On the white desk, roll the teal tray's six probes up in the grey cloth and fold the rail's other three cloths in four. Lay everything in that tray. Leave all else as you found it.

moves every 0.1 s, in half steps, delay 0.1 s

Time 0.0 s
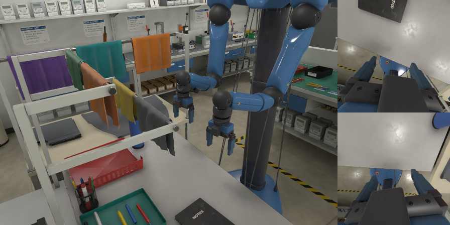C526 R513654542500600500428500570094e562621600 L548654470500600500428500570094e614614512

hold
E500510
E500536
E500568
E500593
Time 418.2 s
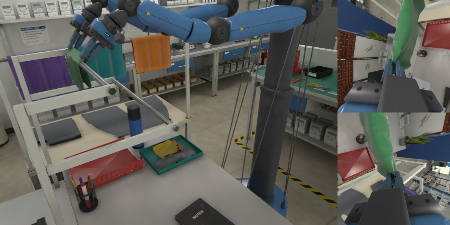C526 R401546496445577467434436460012e497533552 L426546456427567486560572536012e542533482

hold
R502496501500500500494 L503498499500500500494
R504496502500500500494 L504496500500500500494
R504494502500500500494 L504496500500500500494
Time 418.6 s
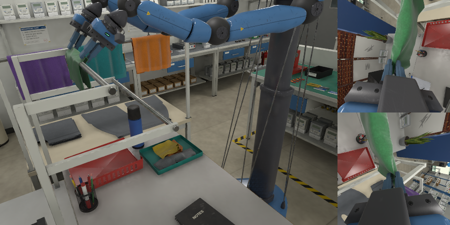C526 R401546496445577467434436460012e497533552 L427546456427567486560572536012e542533482

R504496502 L504496502
R503496504 L505496503
R503496504500500500495 L505496503
R504496502500500500495
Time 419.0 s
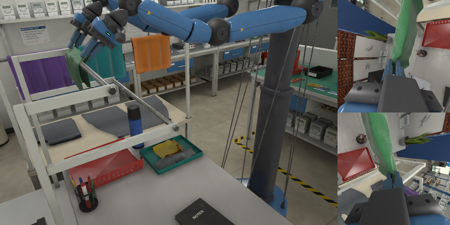C526 R402545497445577467434436460010e497534552 L427545456428567486560572537011e543534482

R502498501500500500495
hold
hold
hold
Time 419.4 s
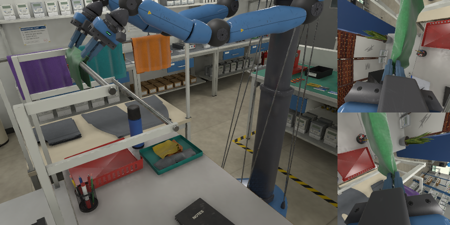C526 R402545497445577467434436460009e497534552 L428545456428567486560572536011e543534482

hold
hold
hold
hold
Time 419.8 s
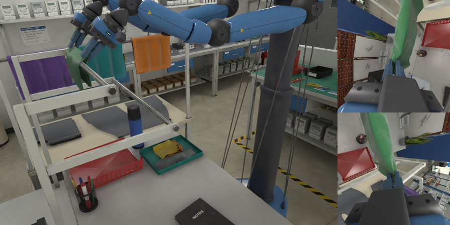C526 R402544497445577467434436460009e497534552 L428545456427567486560572536011e543534482

hold
R507490503499500502500 L505488503
R513480506 L511478505
R514476507498500504500 L514474507
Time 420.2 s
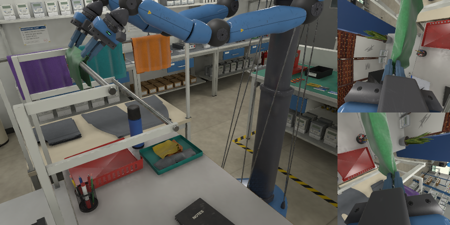C526 R402544497445576467435436460009e497535552 L428544456427567486560572536011e543534482

R515476510 L515476510
R517480510498500504500 L515478510
R517482510 L515482510
R518486509499500502500 L515486510
